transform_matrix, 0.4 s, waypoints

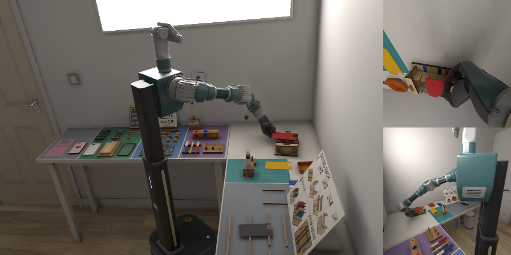R 618 -253 68, 11 -98 -18, 6 19 -98, 0, tips 18 37 106, 20 50 107, 6 44 66, -10 40 59, -21 39 53. Base. Camera -796 -1478 1115, 49 74 -46, 80 -59 -11
matrix: -0.992 0.063 0.110 0.618 -0.096 0.190 -0.977 -0.253 -0.083 -0.980 -0.182 0.068; gripper: 0.000; thumb: 0.018 0.037 0.106; index: 0.020 0.050 0.107; middle: 0.006 0.044 0.066; ring: -0.010 0.040 0.059; little: -0.021 0.039 0.053
base: 0.000 0.000 0.000

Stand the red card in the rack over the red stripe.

matrix: -0.902 0.393 0.178 0.621 -0.035 0.345 -0.938 -0.258 -0.430 -0.853 -0.297 0.099; thumb: 0.019 0.050 0.098; index: 0.022 0.038 0.099; middle: 0.006 0.045 0.062; ring: -0.010 0.041 0.057; little: -0.021 0.040 0.052
